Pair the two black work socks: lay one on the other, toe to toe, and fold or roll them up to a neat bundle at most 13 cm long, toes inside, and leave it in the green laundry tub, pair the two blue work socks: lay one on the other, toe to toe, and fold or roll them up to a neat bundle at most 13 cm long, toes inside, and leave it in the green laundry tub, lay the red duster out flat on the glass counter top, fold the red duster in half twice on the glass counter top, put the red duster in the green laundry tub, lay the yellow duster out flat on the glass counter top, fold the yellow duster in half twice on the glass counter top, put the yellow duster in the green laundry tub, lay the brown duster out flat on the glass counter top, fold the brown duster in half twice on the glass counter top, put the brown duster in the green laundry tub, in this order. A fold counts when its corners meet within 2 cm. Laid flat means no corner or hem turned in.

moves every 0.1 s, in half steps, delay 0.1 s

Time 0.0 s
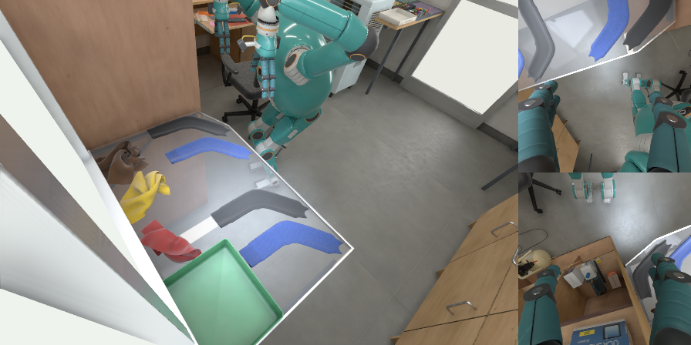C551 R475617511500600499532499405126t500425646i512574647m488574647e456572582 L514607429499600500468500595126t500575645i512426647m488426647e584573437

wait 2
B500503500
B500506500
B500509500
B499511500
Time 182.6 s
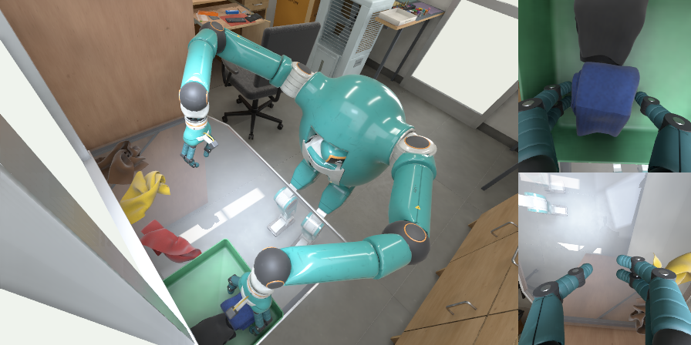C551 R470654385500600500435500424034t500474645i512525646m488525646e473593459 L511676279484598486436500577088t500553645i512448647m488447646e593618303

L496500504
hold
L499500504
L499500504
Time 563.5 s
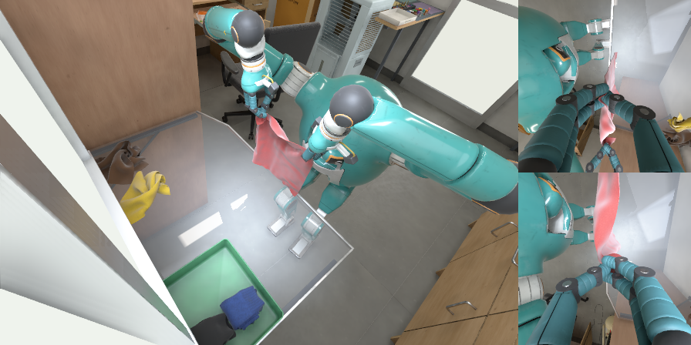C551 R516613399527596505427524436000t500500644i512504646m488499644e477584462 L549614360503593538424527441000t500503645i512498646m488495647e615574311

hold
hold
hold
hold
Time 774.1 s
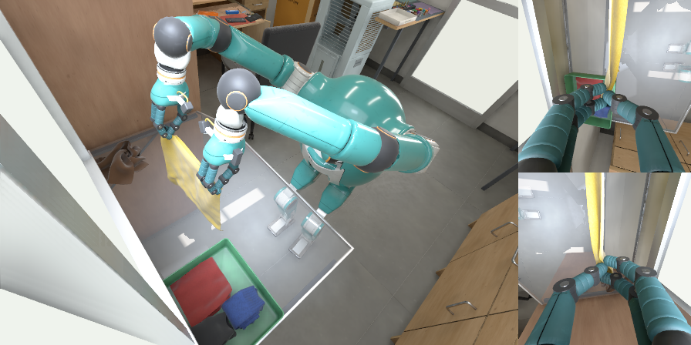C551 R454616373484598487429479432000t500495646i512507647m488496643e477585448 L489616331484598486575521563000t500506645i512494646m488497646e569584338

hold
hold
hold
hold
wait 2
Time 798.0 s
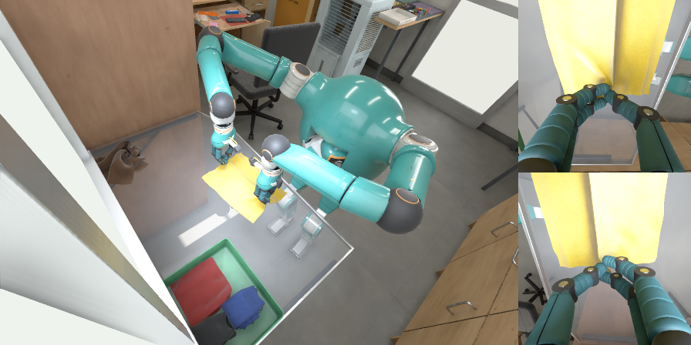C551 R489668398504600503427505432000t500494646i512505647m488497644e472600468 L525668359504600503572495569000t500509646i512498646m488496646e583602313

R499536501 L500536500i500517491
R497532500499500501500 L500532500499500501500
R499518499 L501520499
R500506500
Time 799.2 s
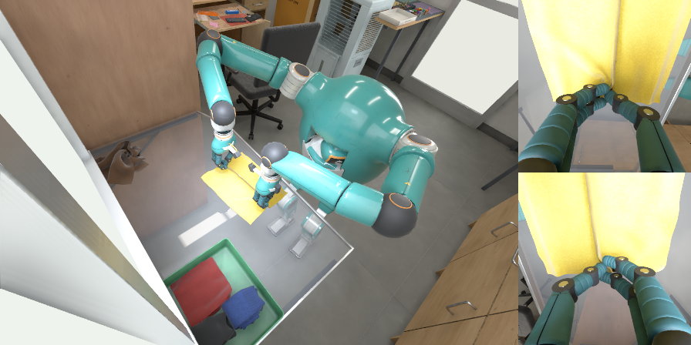C551 R488675398503600503427504431000t500494646i512505647m488497644e471602467 L525675359503600502572496569000t500508645i512498646m488495646e582605312

Lt500517502i500481502m500483502
Lt500509501i500490501m500491501
Lm500497500
hold
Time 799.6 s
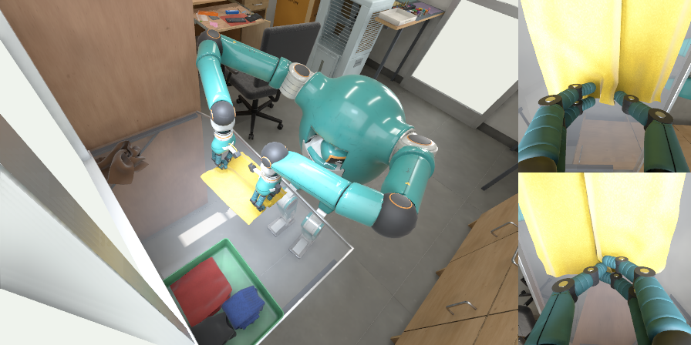C551 R488675398503600503427504431000t500494646i512505647m488497644e471602467 L525675359503600502573496569028t500523646i512478647m488478647e582605312

hold
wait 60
L499504499503500497500
L499510499506500494500
L499514499506500491500e494506503
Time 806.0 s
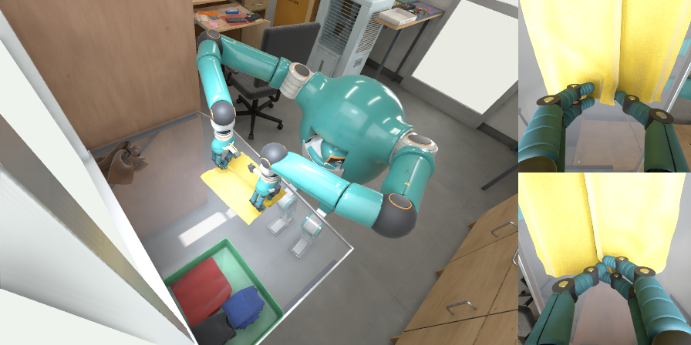C551 R488675398503600503427504431000t500495645i512505647m488497644e471602467 L525676359505600504572493569029t500524646i512478647m488478646e582607312

L497512497504500493500
L494506497
L494502494
L493502493
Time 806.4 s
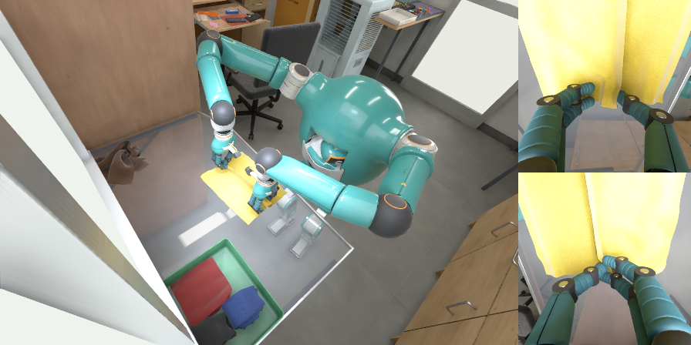C551 R488675398503600503427504431000t500495645i512505647m488497644e471602467 L524677358508599506572490568028t500524646i512478647m488478646e581607313

L493502493
L491502494
L493500493
L496494496m500499501
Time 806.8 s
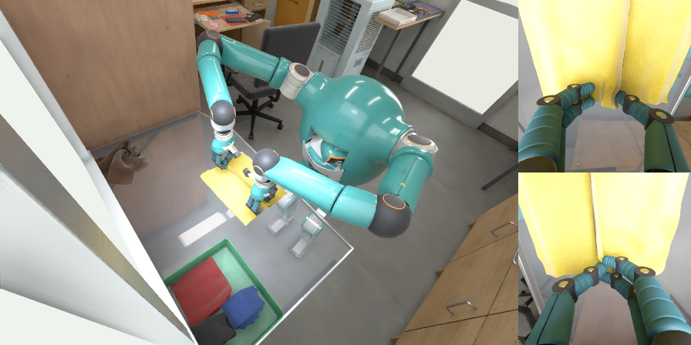C551 R488675398503600503427504431000t500495645i512505647m488497644e471602467 L523677357508599506572490568028t500524646i512479646m488478646e580608313

L499486499
L506488506499500504500
L511494511497500506500m500501500
L514498511494500506500
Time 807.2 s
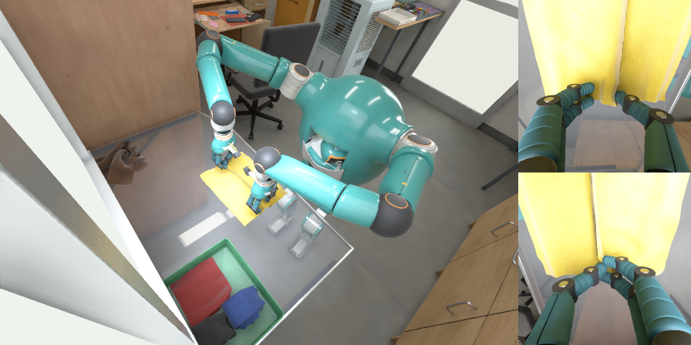C551 R488675398503600503427504431000t500495645i512505647m488497644e471602467 L523675358506600506572492568029t500524646i512478647m488477647e581607313

L513498510494500506500
L507498507496500504500
L503498503
hold
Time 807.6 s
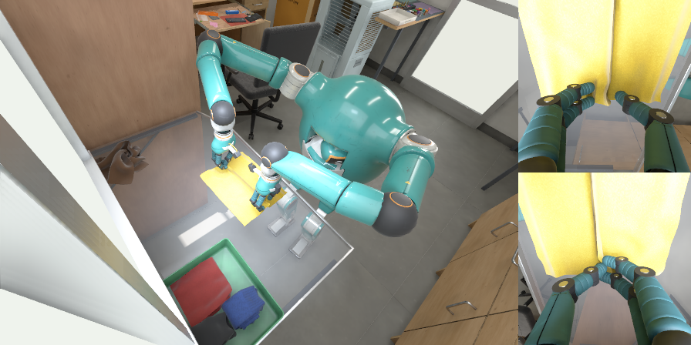C551 R488675398503600503427504431000t500495645i512505647m488497644e471602467 L525675359503600502573497569029t500524646i512478647m488478647e582605312

hold
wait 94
L493500510
L486500520499500501500
L483498526
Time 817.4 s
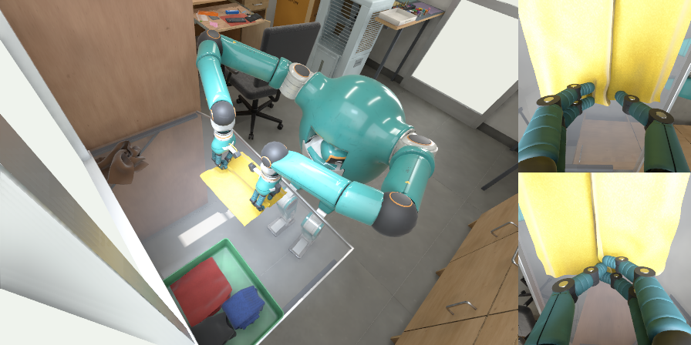C551 R488675398503600503427504431000t500495645i512505647m488497644e471602467 L525675360503600502573496569029t500524646i512478647m488478647e581605313

L485500524499500501500
L489504514
L496508504
L500510500
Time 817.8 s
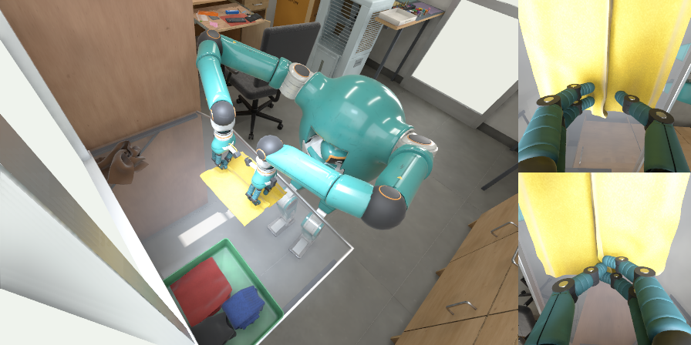C551 R488675398503600503427504431000t500495645i512505647m488497644e471602467 L522675365502600501573498569029t500524646i512478647m488478647e577605316

L501510501
L501506501
hold
hold
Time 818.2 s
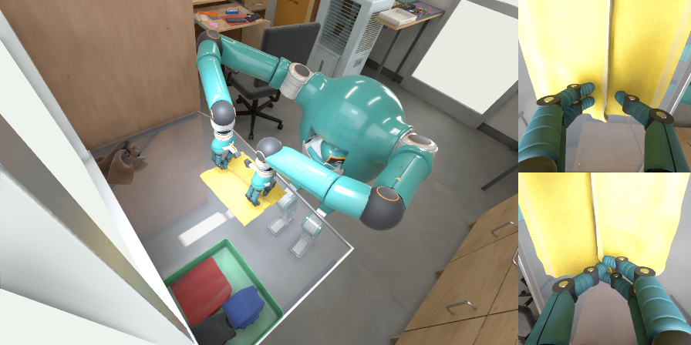C551 R488675398503600503427504431000t500495645i512505647m488497644e471602467 L522677365502600501573498569029t500524646i512478647m488478647e577606316

hold
Lt500496500i500504500m500505500
Lt500495500i500505500m500506500
Lt500495500i500505500m500506500
Lt500495500i500505500m500506500
Lt500495500i500505500m500506500
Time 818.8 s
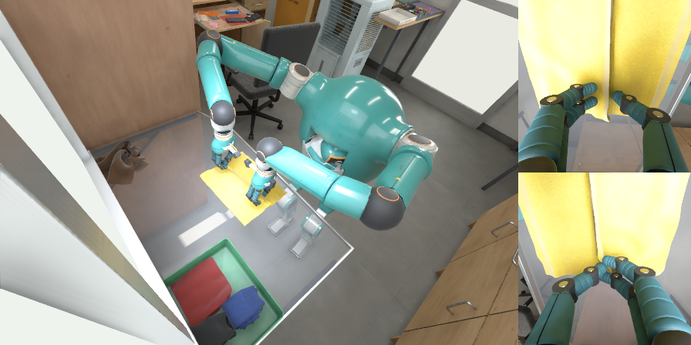C551 R488675398503600503427504431000t500495645i512505647m488497644e471602467 L522677365502600501573498569020t500519646i512482647m488483647e577606316

Lt500495500i500505500m500506500
Lt500495500i500505500m500506500
Lt500495500i500505500m500506499
Lt500495500i500505500m500507499
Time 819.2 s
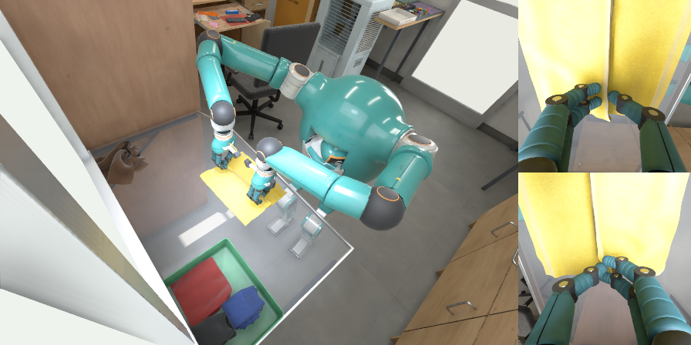C551 R488675398503600503427504431000t500495645i512505647m488497644e471602467 L522677365502600501573498569007t500513646i512488647m488490647e577606316

Lt500495500i500506500m500506500
Lt500495500i500506500m500505500
Lt500494499i500506499m500505499
Lt500498499i500507499
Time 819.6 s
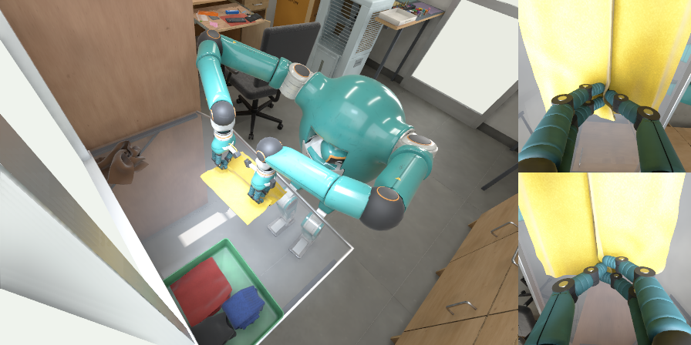C551 R488675398503600503427504431000t500495645i512505647m488497644e471602467 L522677365502600501573498569000t500509647i512493648m488495648e577606316

Lt500489495i500509496m500510496
Lt500480490i500515492m500516492
Lt500473485i500520489m500521489
Li500519490
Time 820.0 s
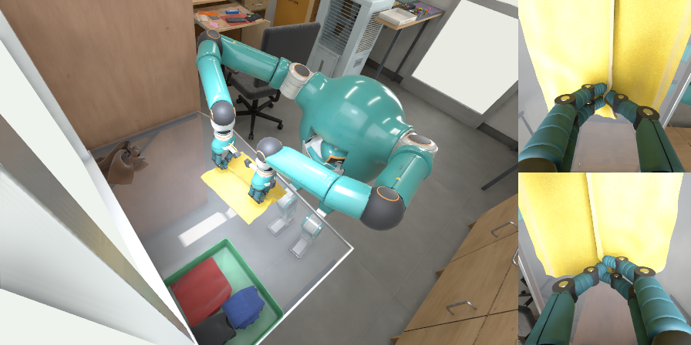C551 R488675398503600503427504431000t500495645i512505647m488497644e471602467 L522677365502600501573498569000t500509647i512495647m488496648e577606316

hold
hold
hold
R501494501 L501488501
R503486503 L503476500
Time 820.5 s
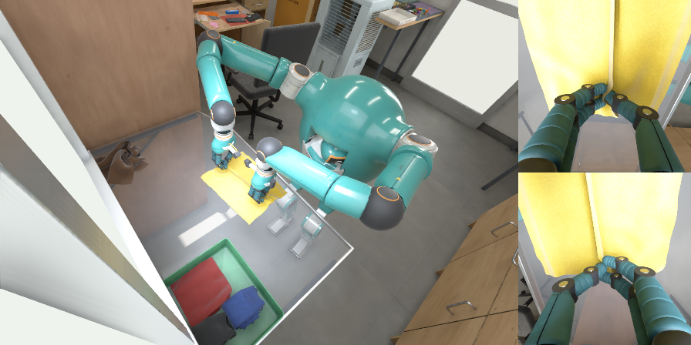C551 R488675398503600503427504431000t500495645i512505647m488497644e471602467 L522677365502600501573498569000t500509646i512495647m488496648e577606316

R504478504 L504470501
R504474504 L503472503
R503474503 L501472501
R503476503 L501474501
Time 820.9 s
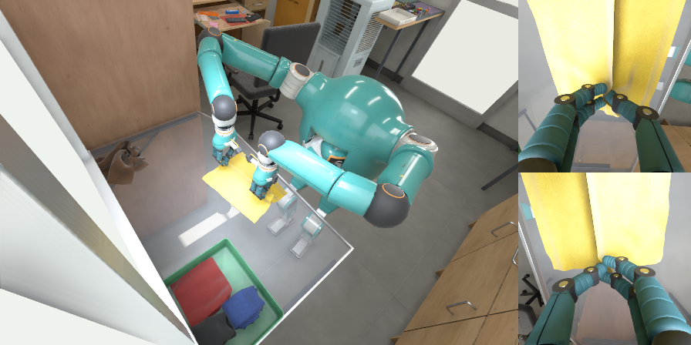C551 R489670399503600503427504431000t500495645i512505647m488497644e471601469 L522670365502600501573498569000t500509646i512495647m488496648e578603316

R503484503 L501484501
Le501492501
hold
L500500500
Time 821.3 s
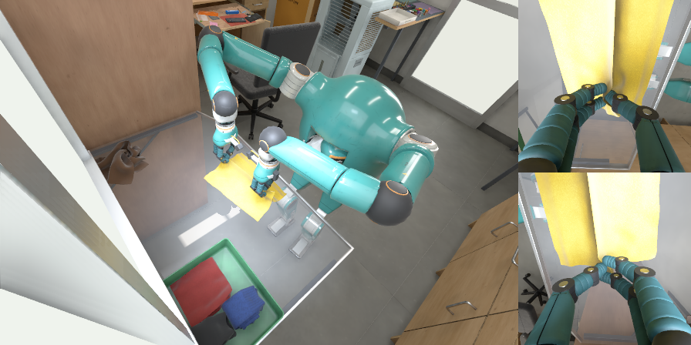C551 R490667399503600503427504431000t500495645i512505647m488497644e472600469 L523668365502600501573498569000t500509646i512495647m488496648e578601317

hold
hold
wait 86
R509482506503500497500 L507484504503500497500
R516464513506502494500 L514466508506502494500
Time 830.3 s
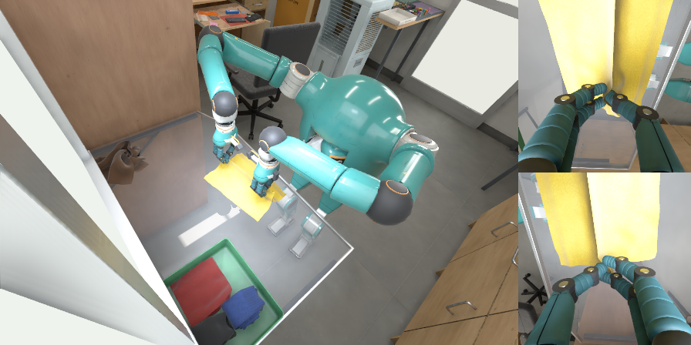C551 R490667399503600503427504431000t500495645i512505647m488497644e472600469 L523667365502600501573497569000t500509646i512495647m488496648e578601317

R520456514507502490500 L517458511508502491500
R520456514507502490500e508478500 L518460513507502490500
R517456514508502491500e507480501 L517462511507502490500
R518456515508504491500 L517460511508502491500
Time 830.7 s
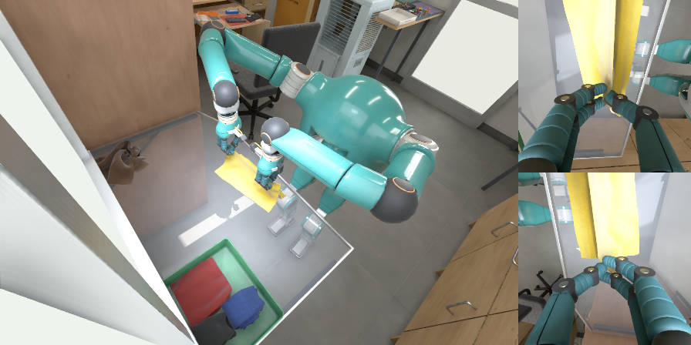C551 R494657402509599508427512433000t500495645i512505647m488497644e473596470 L527659368508599507573489567000t500509646i512495647m488496648e580598317

R521460515508504491500 L518462513508502491500
R524464518508502491500 L521464515507504490500
R528470523510502490500 L526470520508504489500e503488503
R531474525510502490500 L528474523508502489500e504488501
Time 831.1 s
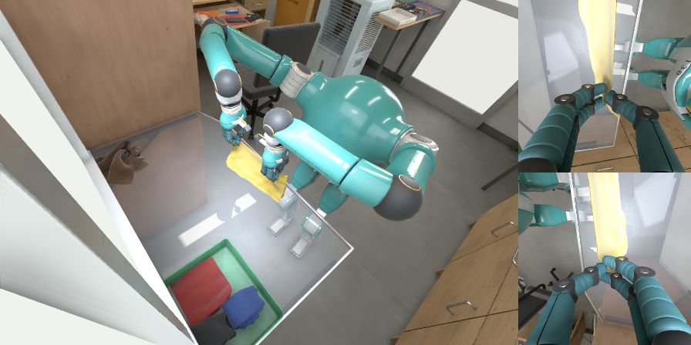C551 R499649406516598513427521435000t500495645i512505647m488497644e474594471 L531651371515598512574481565000t500509646i512495647m488496648e580596317

R535478527508504489500 L533478524510502490500e506490500
R538478530510504490500 L535480527510504490500e504496499
R540480531511504489500 L537480528510504490500
R540480531511504489500 L535480527508504489500
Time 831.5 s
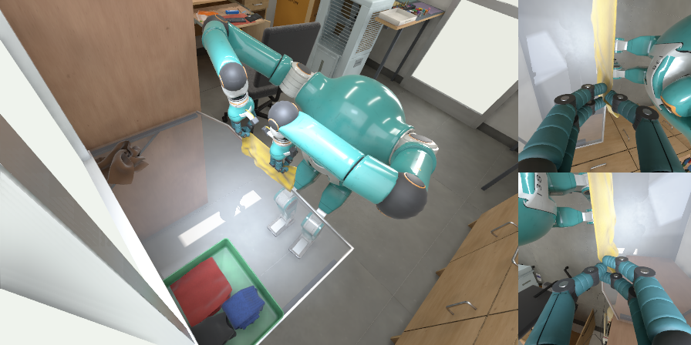C551 R508643413525595521427532440000t500495645i512505647m488497644e475592473 L539645378523595520573470561000t500509646i512495647m488496648e582594317

R540484531510502490500 L537486525510502487500
R538488530508502491500 L535492527510502490500
R537498528507502490500 L535500527508502491500
R537508528507502490500 L537508525508502491500
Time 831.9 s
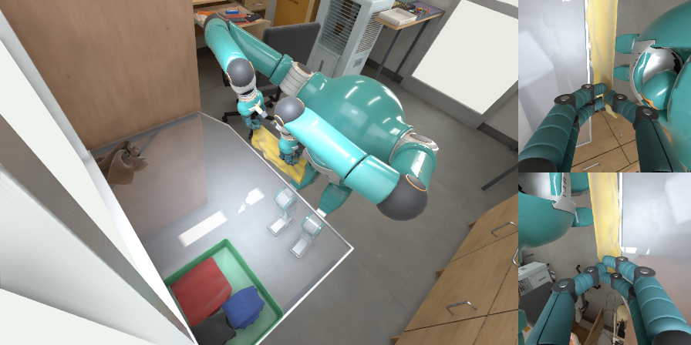C551 R516641419530592525428540443000t500495645i512505647m488497644e475592474 L546643383529592525572462558000t500509646i512495647m488496647e582594316

R534520525507500493500 L533518524507500493500e503508494
R527528521506500494500 L528526520506500494500
R521536515503500494500e500504503 L521536515503500494500
R513542510503500497500 L513544510
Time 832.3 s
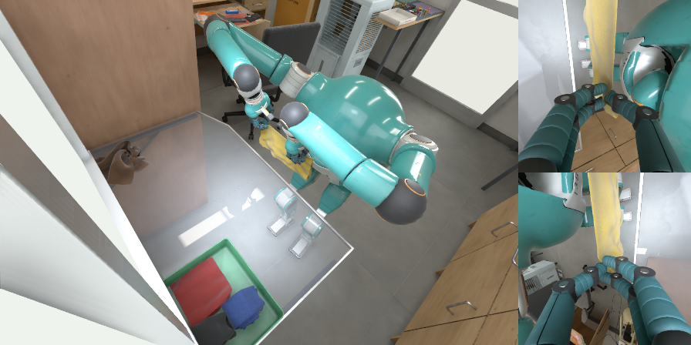C551 R523646424535589529430546445000t500495645i512505647m488497644e475593476 L553648388534590529570456556000t500508646i512495647m488496647e582596315

R501544501501500499500 L501546501
R491542494 L494542494
R482536487 L483534486
R473528479499500501500 L474526477
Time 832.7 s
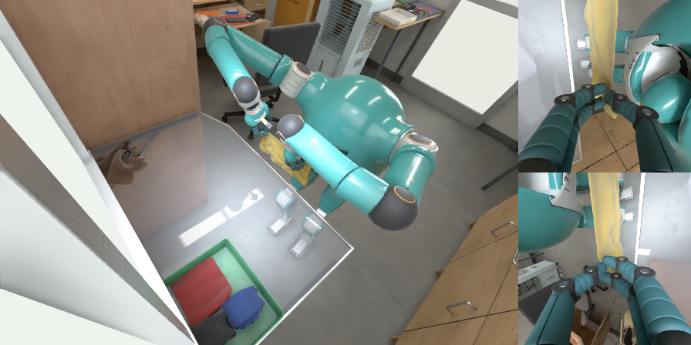C551 R522656424536588530431547445000t500495645i512505647m488497644e474596475 L552658388535589529570455556000t500508646i512495647m488496647e580603314

R466520472 L465520470
R460516466 L460516466
R457514466499500501500 L459514465500500503500
R459512468 L459514468e493506504
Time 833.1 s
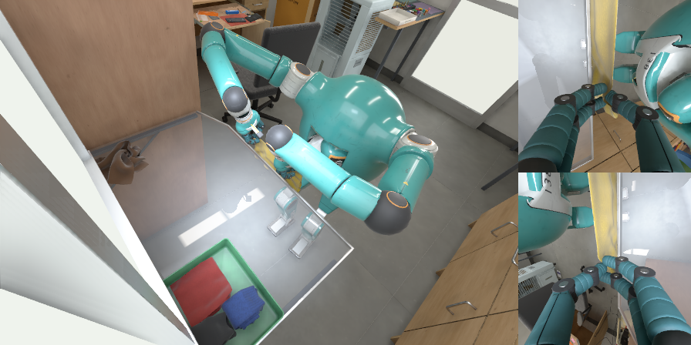C551 R515659418536588530430547445000t500495645i512505647m488497644e473598471 L545661382535589529570455556000t500509646i512495647m488496647e580606314

R460514466e496502476 L459514468499500501500
R459516468499500501500 L459514468
R459516468 L459514468499500501500
R459520468 L460516466
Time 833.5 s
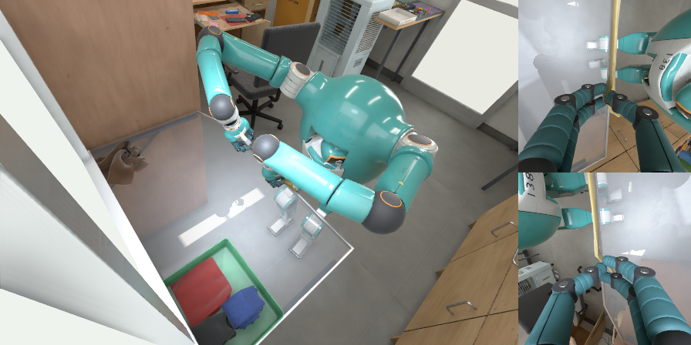C551 R506662411536589529430546445000t500495645i512505647m488497644e472599466 L536664375534590528570455556000t500509646i512495647m488496647e578607315

R460520466500500503500 L459516468
R462520468 L460518469499500501500
R460522469497500503500 L459520468
R460522469 L460520469497502503500
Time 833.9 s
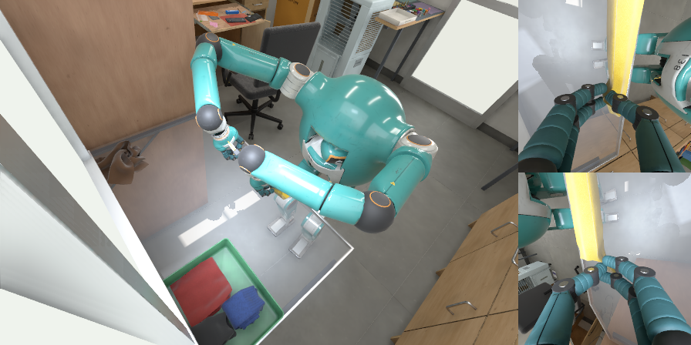C551 R497667403535589529430545445000t500495645i512505647m488497644e470603459 L527668367534590528570456556000t500509646i512495647m488496647e574612318

R460520469 L460520469
R463518469 L463518469
R465514470e501502470 L465514470
R467512473e501504473 L466510475500500503500
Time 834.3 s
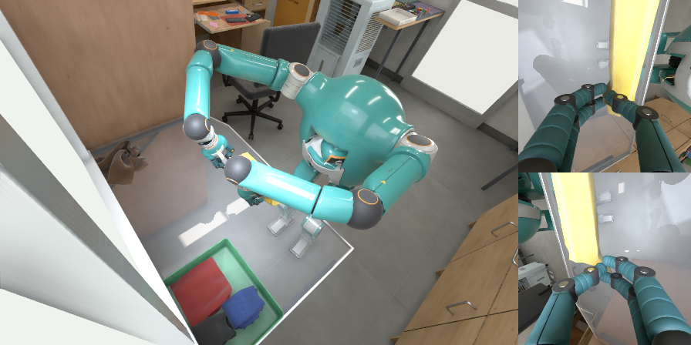C551 R488671396534590528429545445000t500495645i512505647m488497644e470605452 L519672360533590527571457556000t500509646i512495647m488496647e570615321

R470510476497500503500e501506476 L469508477e486502517
R472510477 L472508477
R470506476 L469504477
R472510477 L472510477
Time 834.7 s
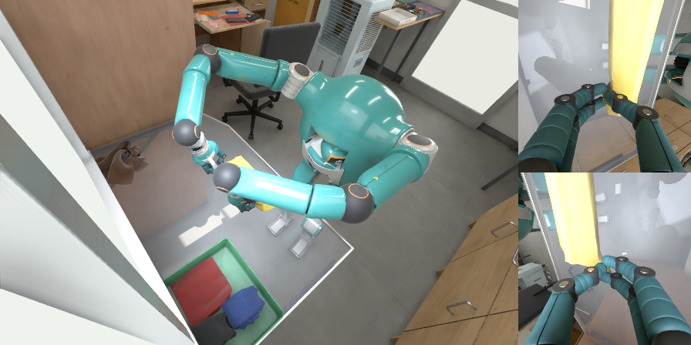C551 R483673391534590527429543444000t500495645i512505647m488497644e470606449 L513673355532591527571458556000t500509646i512495647m488496647e568615324

R472508477 L472506477499500501500
R472508477 L472506477
R472508477500500503500 L469506477499500501500
R473506479 L470508479
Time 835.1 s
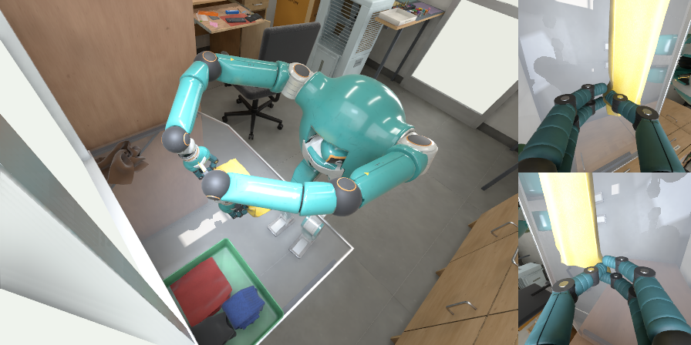C551 R476674386534590527429543444000t500495645i512505647m488497644e471609443 L507675350532591527571458556000t500509646i512495647m488496647e563617330

R483504486 L482504487499500501500
hold
R500500500
hold
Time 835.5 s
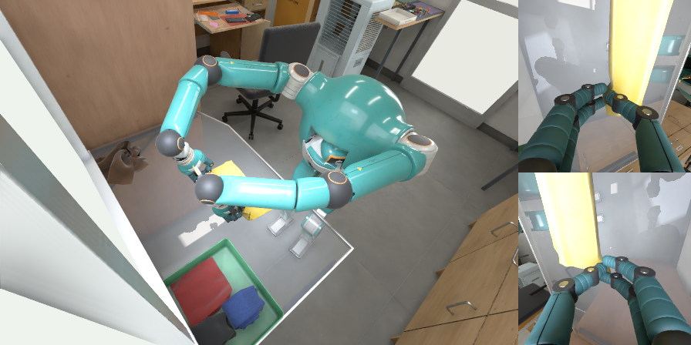C551 R473675384533590527429543444000t500495645i512505647m488497644e471610439 L503676348531591526572459557000t500508646i512495647m488496647e560619336

hold
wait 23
R499498499t500520488i500483492m500492495 L499496499t500478487i500516491m500517490
R496496496t500506494i500496496m500505499 L496494496t500491494i500503496m500504496
Rt500489499i500511499m500516502 Lt500507498i500489499m500488499
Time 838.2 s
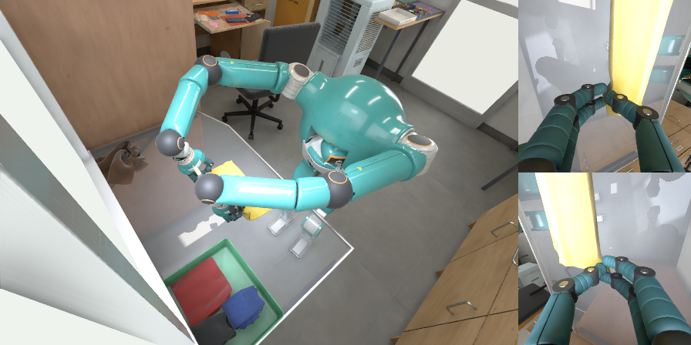C551 R473675384533591527429542444000t500495645i512505647m488498644e471610439 L503675348531591526572459557000t500508646i512495647m488496647e560619336

Rt500485501i500515500m500521503 Lt500513499i500484500m500484499
Rt500482502i500516501m500519503 Lt500516501i500483501m500483500
Rt500491501i500509501 Lt500509501i500491501m500490501
Ri500503500 L500498500i500497501m500496501
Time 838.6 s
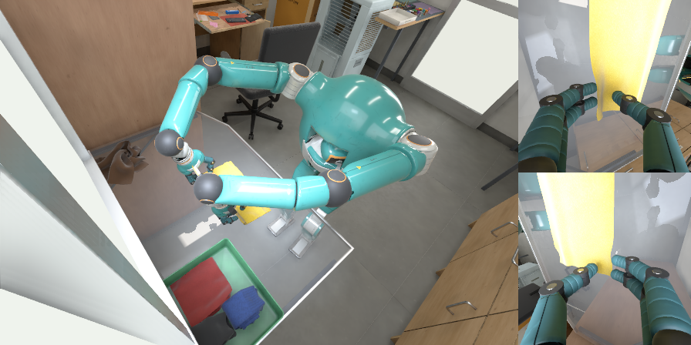C551 R473674384533591527429542444025t500478645i512521646m488519646e471610439 L503675348531591526572459557026t500522645i512479646m488479646e559619336

hold
R500500500497498503500 L499500499499500501500t500499500i500501500m500501500
R497500497494498506500 L497500497494500506500
R496500496492500509500 L497500497492498509500
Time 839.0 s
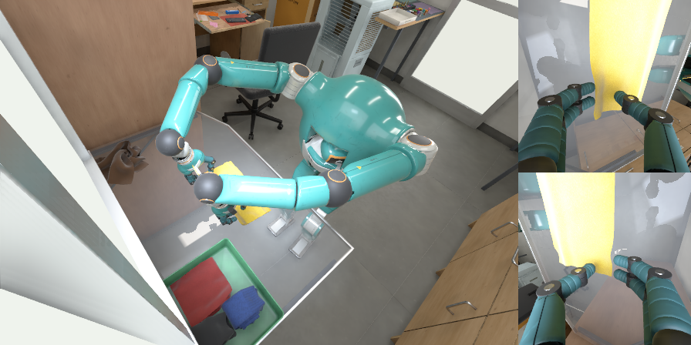C551 R473675383531592526428540443026t500478645i512521646m488521646e471609440 L503675347530592524572461557026t500522645i512479647m488479647e560618335

R494498497490500510500 L497500497492498511500
R494498497490500513500 L497500497490500513500
R496498496490500513500 L496498496490500513500
R496498496490500513500 L496498496490500513500
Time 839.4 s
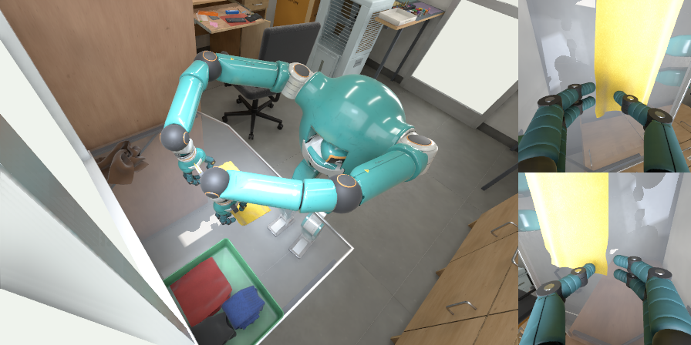C551 R472674382524595520426531441026t500478645i512521646m488521646e471608443 L502675347522596518575471560026t500522645i512479647m488479647e563616331

R496498496490500513500e499486516 L496498496490500513500
R494500497492500509500 L497498497493500510500
R496500499496500504500
L499502499499500501500
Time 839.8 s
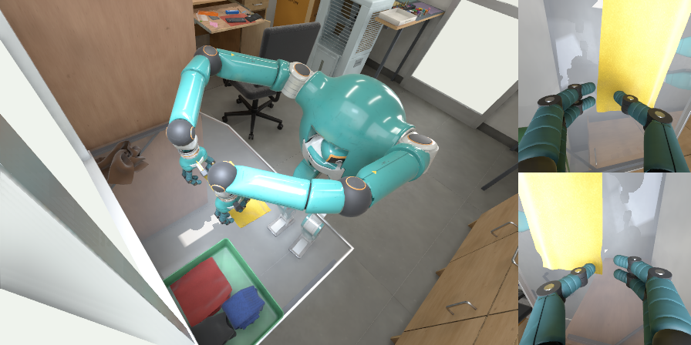C551 R470674382516598514424521439026t500478645i512521646m488521646e471606446 L501674346515598513577481561026t500522645i512479647m488479647e566613327

hold
L500500500
R506496503497494500500 L500496500500494500500
R514488508494480503500 L499486501497480500500
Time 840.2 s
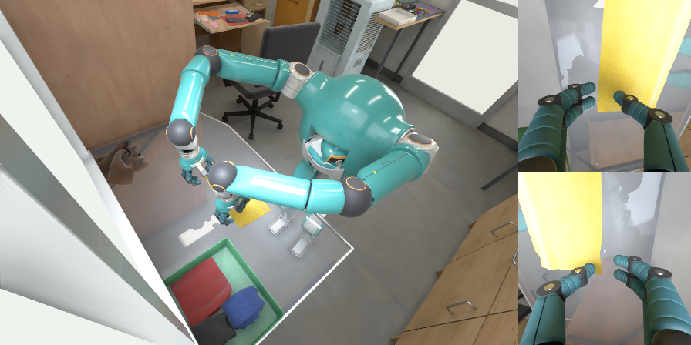C551 R470674382516598514424521439026t500478645i512521646m488521646e471606446 L501674346514598512576481562026t500522645i512479647m488479647e566613327

R518480513490472504500 L499478501493470499500
R521476513489468506500 L499476501492468500500
R521478513489468506500 L499478501492468500500
R523480514490468504500 L499482501494468500500
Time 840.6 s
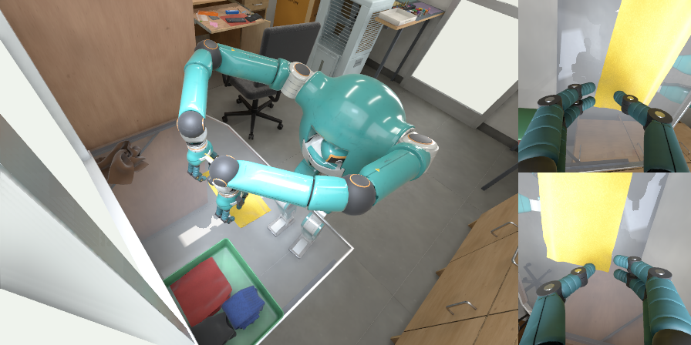C551 R474670384510599509438513423026t500478645i512521646m488521646e470604451 L500670346512599510562484577026t500522645i512479647m488479647e567610327

R523484514492466503500e503484528 L497484503494468500500
R527488513493464504500 L496488504493466499500
R528492511494464503500 L496492507494464497500
R528494511496464504500 L496494507496464499500e500486506
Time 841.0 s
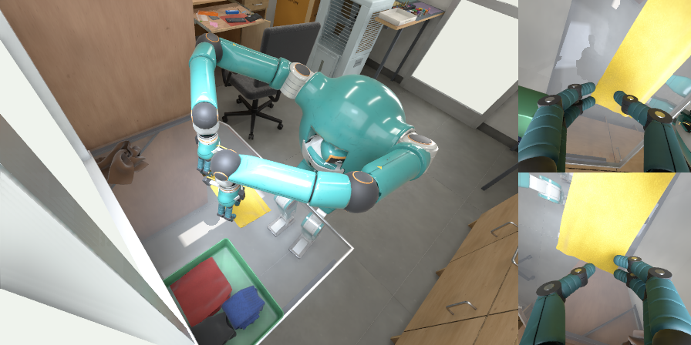C551 R480667387504600505459506409026t500478645i512521646m488521646e471601457 L500667346510599508540488591026t500522645i512479647m488479647e567607327

R530498513496462504500 L496498507496462499500e496486507
R531496511496462504500 L496496507496462499500
R530496513497464503500 L494498509496464499500
R530494510496464501500 L493494507496464499500
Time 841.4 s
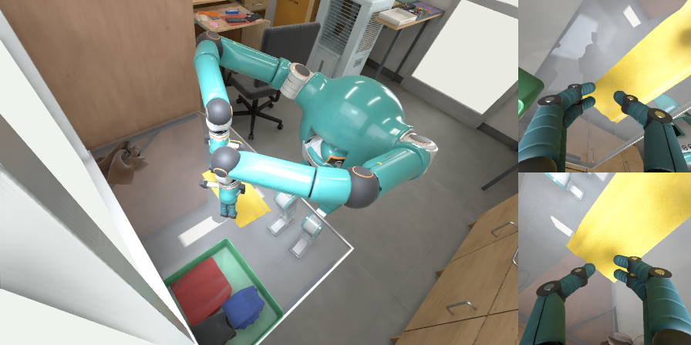C551 R486666389500600502486502401026t500478645i512521646m488521646e471600460 L499666348509599508513491599026t500522645i512479647m488479647e567605328

R531498508496464501500 L494500509496464499500
R531500506496464504500e501494504 L494500511496464499500
R534502500496462504500e501494496 L493500516494464497500
R537504491497462503500e501496482 L492502520496462499500
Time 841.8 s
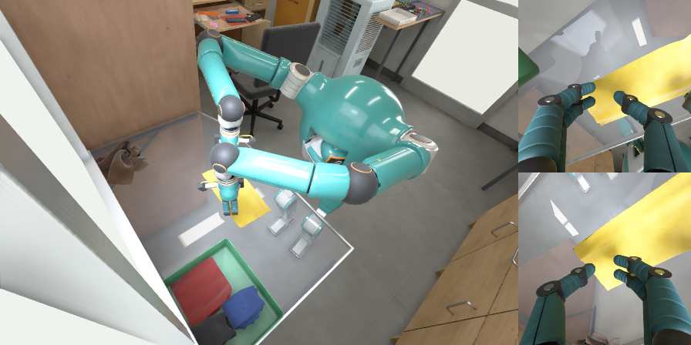C551 R493666391497600498513499401026t500478645i512521646m488521646e471600462 L497666350508599507486494599026t500522645i512479647m488479647e566603330

R538506484500464503500 L490506524496464499500
R542508477500464503500 L489510528496464499500
R542510474500464503500 L489510528496464499500
R537512474500462503500 L489512528496464499500
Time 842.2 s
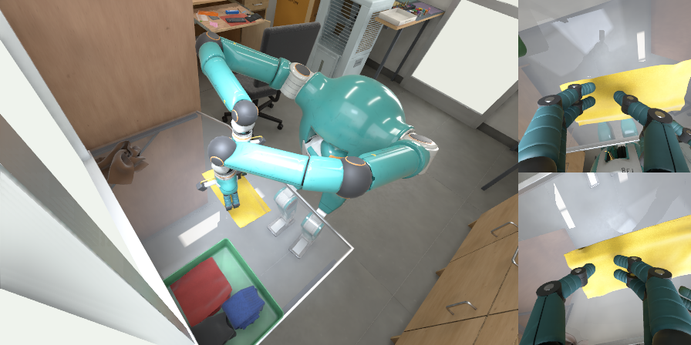C551 R501667387495600497540499408026t500478645i512521646m488521646e471599456 L495667356507600506459497591026t500522645i512479647m488479647e563603334

R531512474499468501500 L489512528497468500500
R525516474499482501500 L490516527499480501500
R518518473500490500500 L494518525499490501500
R513520473500494500500 L496522524499494501500
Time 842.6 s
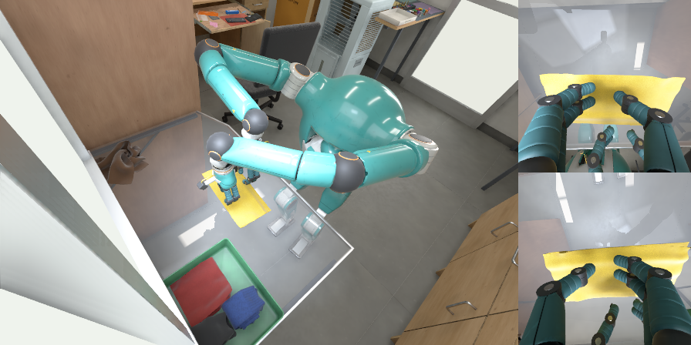C551 R508670381494600496557500418026t500478645i512521646m488521646e472601447 L493670362506600506442499582026t500522645i512479647m488479647e561604338

R508516480500496500500 L496518521499496501500
R503508492
hold
R500500500
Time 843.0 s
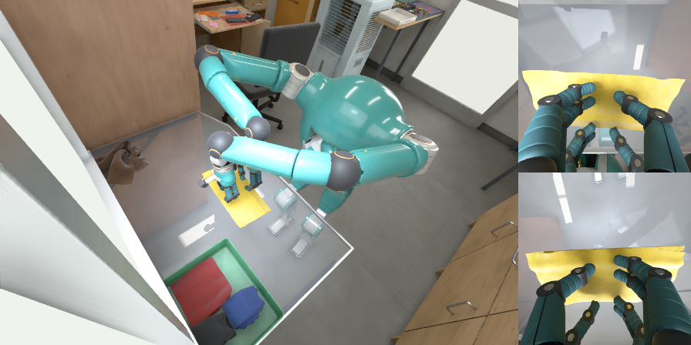C551 R509673378494600496559500420026t500478645i512521646m488521646e472603442 L492673365506600505440499580026t500522645i512479647m488479647e560605340

hold
R500506500 L500506500
R501516501e501500496 L500516497
R501522501 L500522497
R500516500 L499518499
